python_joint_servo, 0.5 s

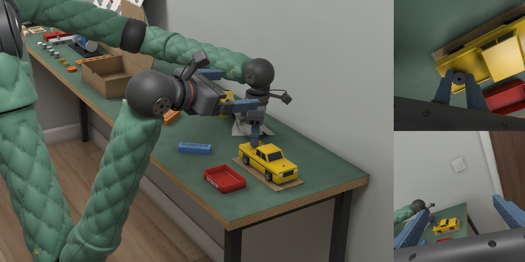R joints 8 16 45 144 -114 88 -3, 536 -465 442, 92 33 -20, 29 -93 -21, 110. L joints 62 23 -77 88 -116 91 33, 793 -11 76, -2 0 -100, -49 -87 1, 22. Torso joints 824. Base. Camera 71 -1605 935, 29 85 -43, 95 -32 0
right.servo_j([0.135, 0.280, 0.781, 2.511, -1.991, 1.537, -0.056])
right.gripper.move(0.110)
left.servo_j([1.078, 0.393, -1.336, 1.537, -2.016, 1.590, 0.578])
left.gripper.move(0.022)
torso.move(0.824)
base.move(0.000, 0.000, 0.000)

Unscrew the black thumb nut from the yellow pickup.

right.servo_j([0.134, 0.280, 0.782, 2.511, -1.990, 1.537, -0.056])
left.servo_j([1.050, 0.387, -1.287, 1.543, -2.057, 1.613, 0.936])
left.gripper.move(0.012)
